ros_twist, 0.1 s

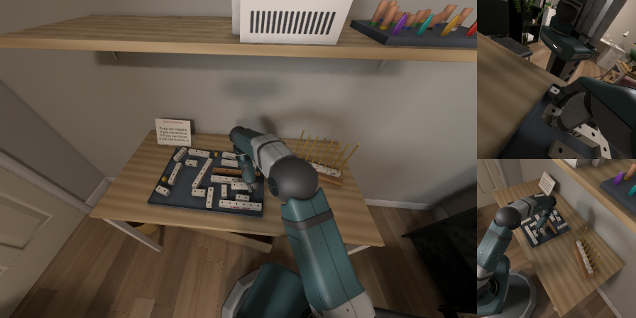R 361 383 820, 20 -25 -95, -85 -52 -4, 19, tips 15 31 124, 23 64 125, 6 64 125. Base. Head 35 49. Camera 4 219 1437, 54 38 -75, 58 -81 0

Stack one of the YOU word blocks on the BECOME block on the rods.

twist: {linear: {x: 0.030, y: -0.019, z: 0.082}, angular: {x: 0.03, y: -0.55, z: -0.64}}
gripper: {position: 0.004}
thumb: {thumb_x: 0.000, thumb_y: 0.000, thumb_z: 0.000}
index: {index_x: 0.000, index_y: 0.000, index_z: 0.000}
middle: {middle_x: 0.000, middle_y: 0.000, middle_z: 0.000}
cmd_vel: {linear: {x: 0.000, y: 0.000}, angular: {z: 0.00}}
head: {pan: 0.00, tilt: 0.00}
